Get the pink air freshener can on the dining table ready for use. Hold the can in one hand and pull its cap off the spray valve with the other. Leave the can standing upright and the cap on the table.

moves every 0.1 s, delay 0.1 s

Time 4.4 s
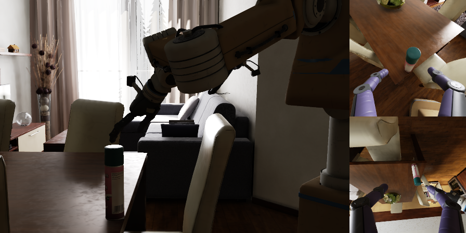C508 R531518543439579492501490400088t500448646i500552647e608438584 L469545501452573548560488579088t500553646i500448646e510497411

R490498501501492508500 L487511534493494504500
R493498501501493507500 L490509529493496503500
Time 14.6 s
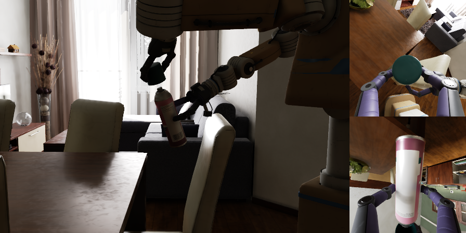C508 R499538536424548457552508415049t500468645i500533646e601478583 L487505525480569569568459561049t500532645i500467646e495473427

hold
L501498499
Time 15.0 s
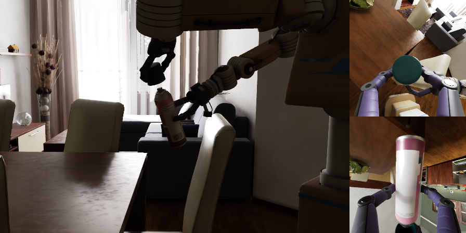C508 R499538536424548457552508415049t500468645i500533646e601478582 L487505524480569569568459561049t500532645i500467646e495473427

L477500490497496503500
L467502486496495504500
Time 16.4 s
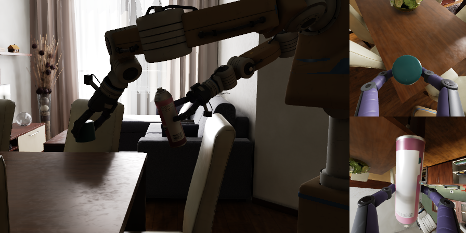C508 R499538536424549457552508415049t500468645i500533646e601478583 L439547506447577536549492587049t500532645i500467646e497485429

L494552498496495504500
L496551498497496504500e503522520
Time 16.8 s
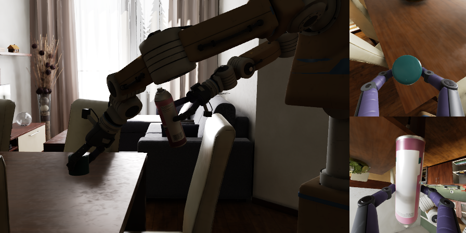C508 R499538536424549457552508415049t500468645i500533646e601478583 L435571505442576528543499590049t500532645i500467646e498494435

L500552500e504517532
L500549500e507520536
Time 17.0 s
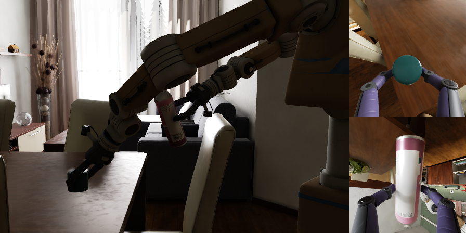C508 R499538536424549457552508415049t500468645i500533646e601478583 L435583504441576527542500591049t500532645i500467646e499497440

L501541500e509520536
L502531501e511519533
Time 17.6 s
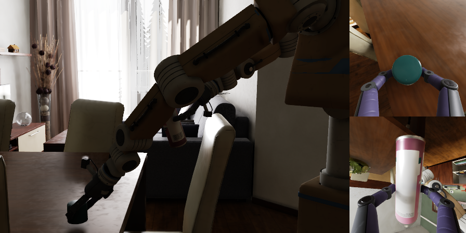C508 R499538536424548457552508415049t500468645i500533646e601478583 L434603504441576528542500591049t500532645i500467646e504507457

L503504500
L503504500
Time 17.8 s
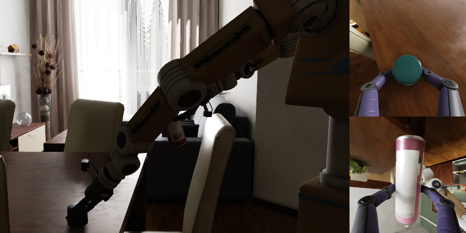C508 R499538536424549457552508415049t500468645i500533646e601478583 L434605505441576528542500591049t500532645i500467646e506509460

hold
hold
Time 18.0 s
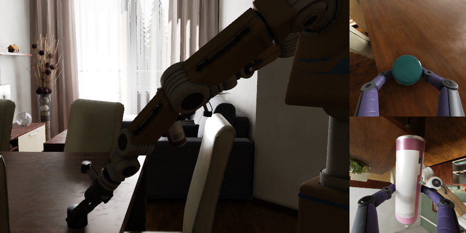C508 R499538536424548457552508415049t500468645i500533646e601478583 L434606505441575528542500591049t500532645i500467646e507511462

hold
L503500500t500474492i500539485
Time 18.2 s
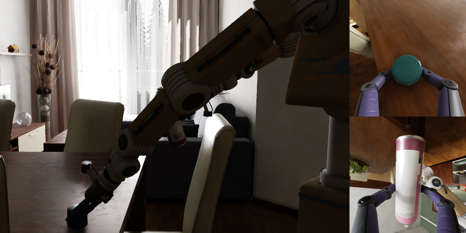C508 R499538536424548457552508415049t500468645i500533646e601478582 L434606505441575528542500591049t500532645i500467646e508511462

R502498500 Lt500491498i500515497
Lt500501500i500499500
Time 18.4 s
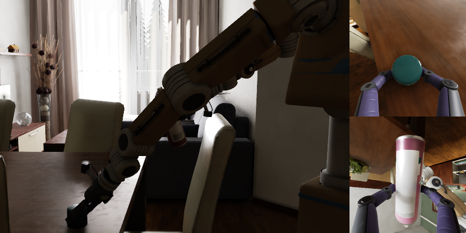C508 R499538536424548457552508415049t500468645i500533646e601478582 L434606505440575528542500591049t500532645i500467646e508512463

Lt500503500i500497500
L504499499t500505500i500496500
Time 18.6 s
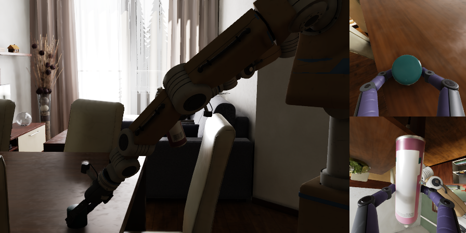C508 R499538536424548457552508415049t500468645i500533646e601478582 L434606505441575528542500591053t500534645i500465646e508512463

Lt500508500i500494500
Lt500506501
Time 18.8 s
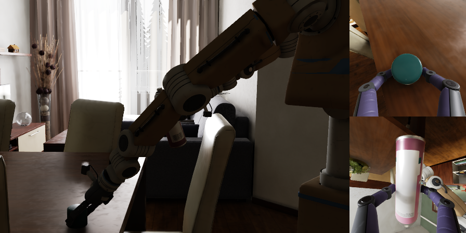C508 R498538536424549457552507415049t500468645i500533646e601478582 L434607505441576528542500591058t500537645i500463646e509512463

Li500497501
L502495499t500505501i500495501
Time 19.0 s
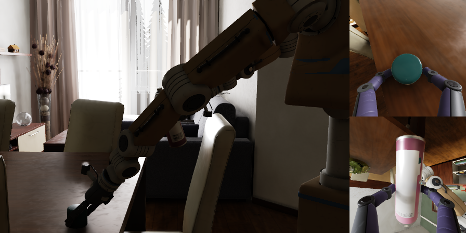C508 R499538536424548457552508415049t500468645i500533646e601478582 L434607505441576528542500591066t500542646i500459646e508512463

L502489499t500511500i500489500
L503480500
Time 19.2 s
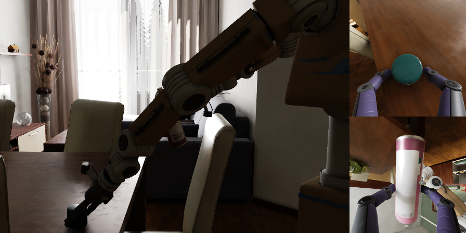C508 R499538536424548457552508415049t500468645i500533646e601478583 L434606505441576528542500591071t500544646i500457647e508512463

L504469499
L504459499
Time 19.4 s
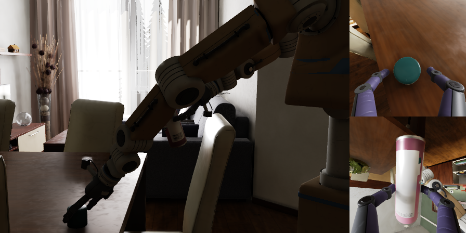C508 R499538536424548457552508415049t500468645i500533646e601478582 L434602505441576527542500591086t500552646i500450646e505508458

L505451500i500499500
L506445501
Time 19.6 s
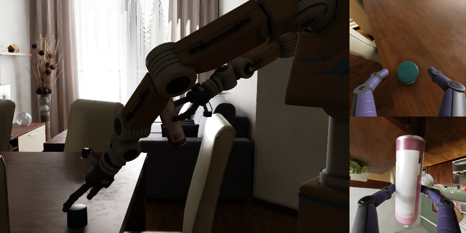C508 R499538536424548457552508415049t500468645i500533646e601478583 L435592505440575527542500591088t500552646i500448646e500501452

L507444501
L508444501501501499500
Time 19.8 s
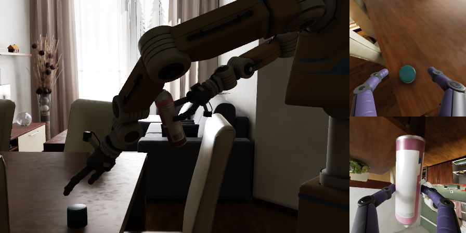C508 R499538536424548457552508415049t500468645i500533646e601478583 L436580505440575528542500591088t500553646i500448646e496493445

L509445501502502498500
L511444501502504497500
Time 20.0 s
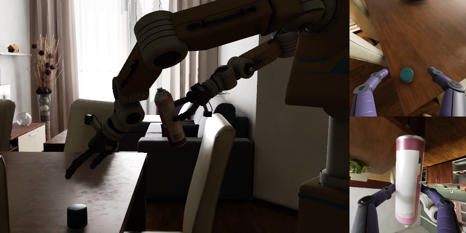C508 R499538536424548457552508415049t500468645i500533646e601478583 L437569505441575529543499590088t500553646i500448646e495487439

L513445502503504497500
L515445503504504497500
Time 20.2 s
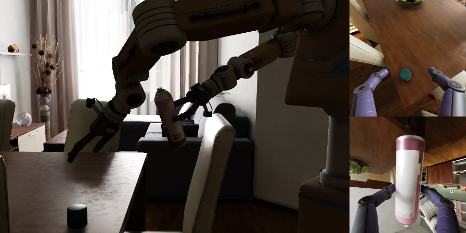C508 R499538536424548457552508415049t500468645i500533646e601478583 L440557505443576532546496589088t500553646i500448646e494481434

L518447503504505496500
L521447504504505496500
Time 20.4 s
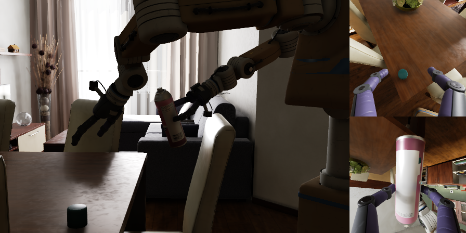C508 R499538536424548457552508415049t500468645i500533646e601478583 L443546506446576537548493587088t500553646i500448646e495476429

L525449504504505496500
L528451505504506496500
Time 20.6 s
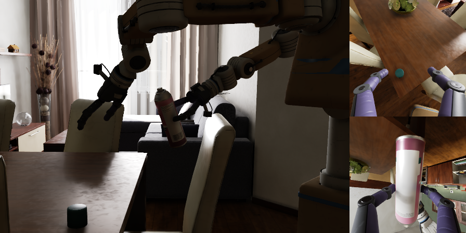C508 R499538536424548457552508415049t500468645i500533646e601478583 L448535507449576541551488585088t500553646i500448646e495472426

L532454507505506495500
L536457509505507495500
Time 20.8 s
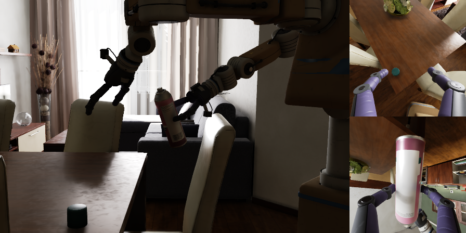C508 R499538536424548457552508415049t500468645i500533646e601478583 L454525508453575546555484582088t500553646i500448646e496468423

L541462510506507495500
L545468511506508494500
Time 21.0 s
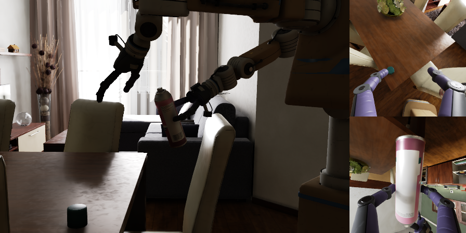C508 R499538536424548457552508415049t500468645i500533646e601478583 L462516510458575551558479578088t500553646i500448646e497466421

L547476513506509493500
L549483515507509493500e502494498
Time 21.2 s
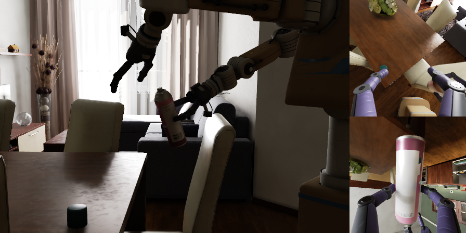C508 R499538536424548457552508415049t500468645i500533646e601478583 L471510512464574557562473574088t500553646i500448646e498464419

L546492517507508494500e501496498
L542499516507508494500
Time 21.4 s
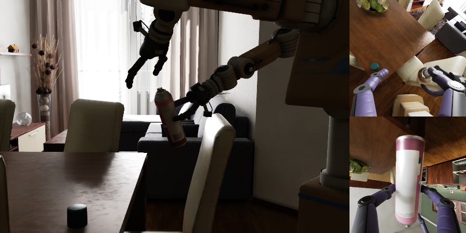C508 R499538536424548457552508415049t500468645i500533646e601478583 L482508515471572563565467568088t500553646i500448646e498463419

L532502513505507495500
L521503509503505497500
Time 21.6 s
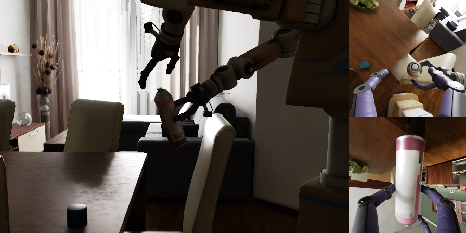C508 R499538536424548457552508415049t500468645i500533646e601478583 L490508518477570567567461563088t500553646i500448646e498463418

L511501505
L505499501501501499500
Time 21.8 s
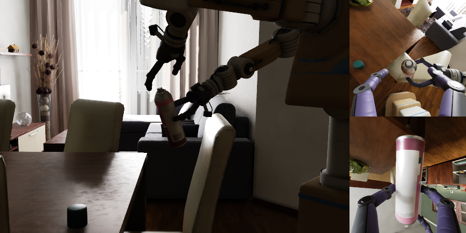C508 R499538536424548457552508415049t500468645i500533646e601478582 L493509520480569569568459561088t500553646i500448646e498463419

hold
hold
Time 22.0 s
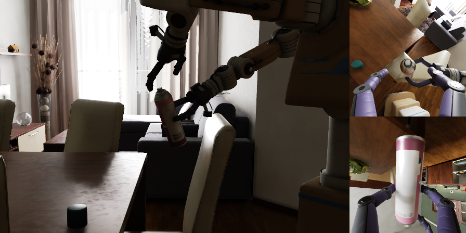C508 R499538536424548457552508415049t500468645i500533646e601478582 L493509520480569570568459560088t500553646i500448646e498464419

L502504504t500499500i500502500
L502510508499500500500t500492500i500511500
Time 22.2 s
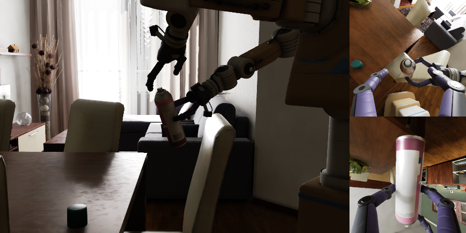C508 R499538536424548457552508415049t500468645i500533646e601478582 L493509520481569570568458560088t500553646i500448646e498464418

L503519513t500495500i500505500
L503525516499500501500t500492500i500512500
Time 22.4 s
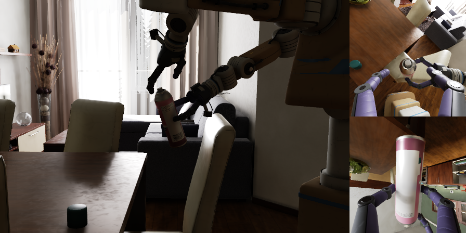C508 R499538536424548457552508415049t500468645i500533646e601478583 L493513522481570569568459560078t500548646i500454646e497464420

L503527517499500501500t500481498i500527496
L504525516t500499500i500503500
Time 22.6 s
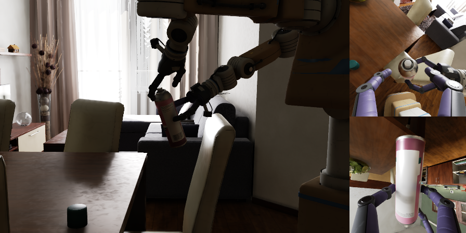C508 R499538536424549457552508415049t500468645i500533646e601478583 L494519526481570569569460561069t500544646i500459646e496466424

L503519513t500502500
L503512508i500489502
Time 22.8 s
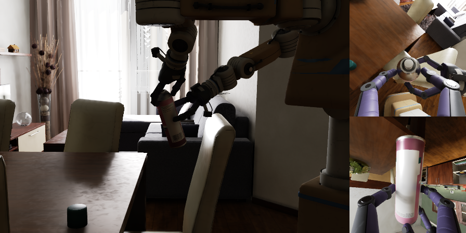C508 R499538536424548457552507415049t500468645i500533646e601478583 L494525530481570568568460561057t500540646i500466646e494469428

L503505503i500495500
L502501501i500499500
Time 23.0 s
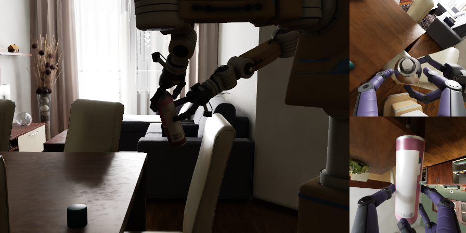C508 R499538536424548457552508415049t500468645i500533646e601478583 L494527531480570568569460561066t500542646i500459647e494471430

hold
L502498500t500495500i500505500
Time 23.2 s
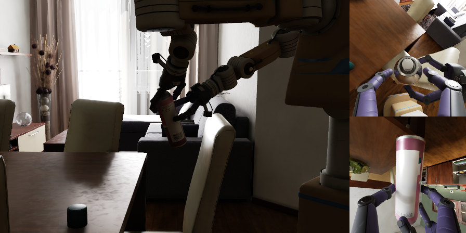C508 R499538536424548457552508415049t500468645i500533646e601478583 L494528531480570568569460561067t500542646i500459647e494471430

hold
Lt500495500i500505500
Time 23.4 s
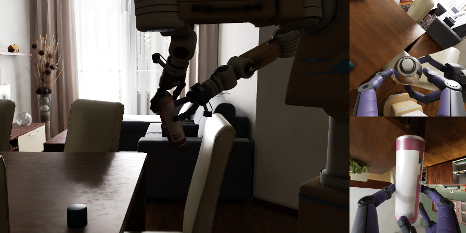C508 R499538536424548457552508415049t500468645i500533646e601478583 L494527531480570568569460561062t500539646i500461647e494471430

Lt500495500i500505500
Lt500495500i500505500
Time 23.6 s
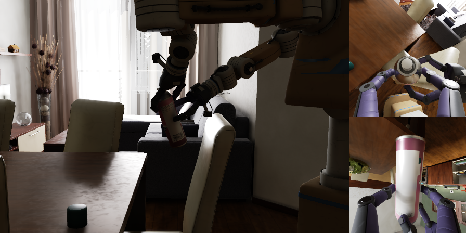C508 R499538536424548457552508415049t500468645i500533646e601478583 L494527531480570569569460561057t500537646i500464647e494471430

Lt500501500i500505500
Lt500488498i500518496
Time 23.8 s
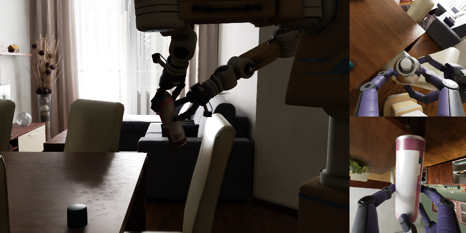C508 R499538536424549457552508415049t500468645i500533646e601478582 L494527531480570569569460561054t500535646i500465647e494471430

Lt500474492i500536487
Lt500463486i500548477
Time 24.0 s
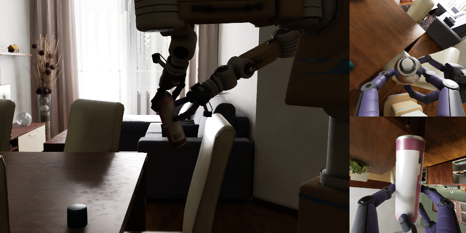C508 R499538536424549457552508415049t500468645i500533646e601478582 L494527531480570568569460561052t500535646i500467646e494471430

hold
Lt500464486i500549476
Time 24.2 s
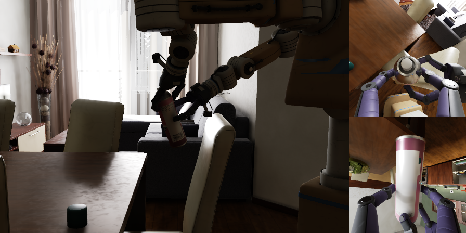C508 R499538536424548457552508415049t500468645i500533646e601478582 L494527531480570569569460561050t500533645i500467646e494471430

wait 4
L501497500
hold
hold
hold
Rt500518496i500472492
Rt500501500i500499500
Rt500498500i500502500
Rt500496500i500504500
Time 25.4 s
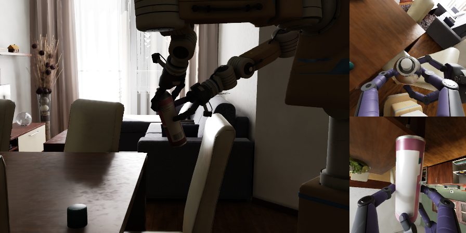C508 R499538536424548457552508415051t500467646i500534647e601478582 L494527531480570568569460561050t500533645i500467646e494471430

Rt500493500i500506500
Rt500493500i500506500
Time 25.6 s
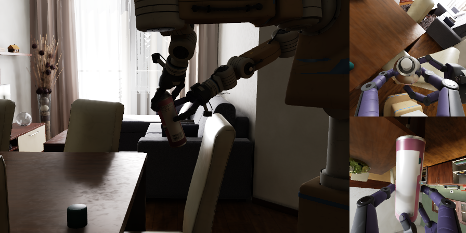C508 R499538536424548457552508415056t500464646i500536647e601478583 L494527531480570568569460561050t500533645i500467646e494471430

Rt500496500i500503500
hold
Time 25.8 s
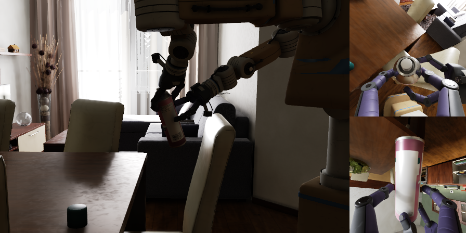C508 R499538536424548457552508415064t500460646i500540647e601478583 L494527531480570568569460561050t500533645i500467646e494471430

R505497502t500489500i500511500 L499496499499500500500
R510494505t500483500i500517500 L494494498498499501500
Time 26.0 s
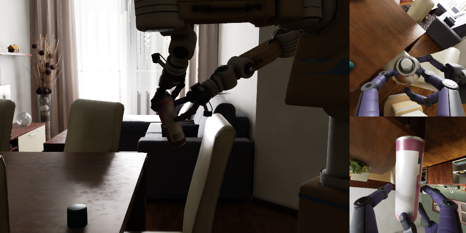C508 R499538536424548457552508415066t500458646i500541647e601478583 L494527531480570568569460561050t500533645i500467646e494471430

R518489509 L484492496497497503500
R526485513 L472492493495495505500
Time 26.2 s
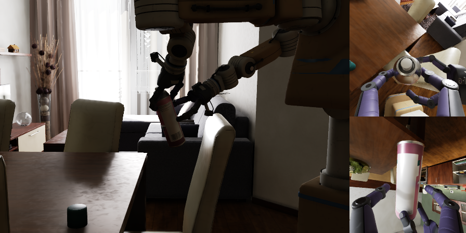C508 R500537537423548458552508415085t500449646i500550647e602477585 L492527531480571567569461562050t500533645i500467646e494471431

R530483516t500498500 L462497491494494507500
R529483515 L458507490492493508500
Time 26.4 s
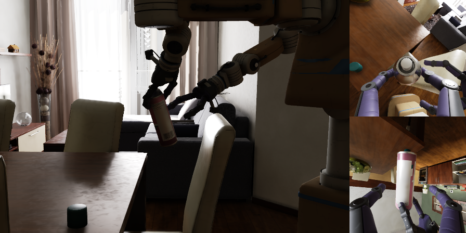C508 R505534540423548458552508415098t500442646i500557647e605473591 L486525529475573564568466565050t500533645i500467646e494469431

R526484513e515483519 L457518489491492508500
R521487511 L460527490492492508500
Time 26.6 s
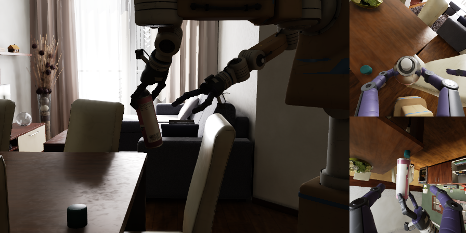C508 R511531543423548458552508415100t500442646i500558647e610470597 L476527527468574558566474570050t500533645i500467646e493469432

R516490508 L465535491492493508500
R513492506 L471540492492493508500e498514518
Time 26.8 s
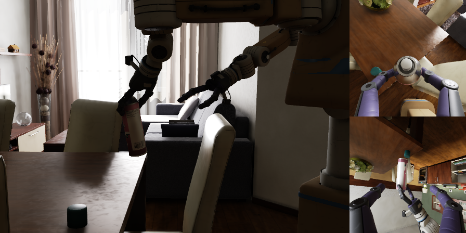C508 R517528546423548458552508415100t500442646i500558647e614465601 L465535525459576550562484576050t500533645i500467646e493473436

R510494504 L476543494493493507500
R507495503 L481546495493493507500
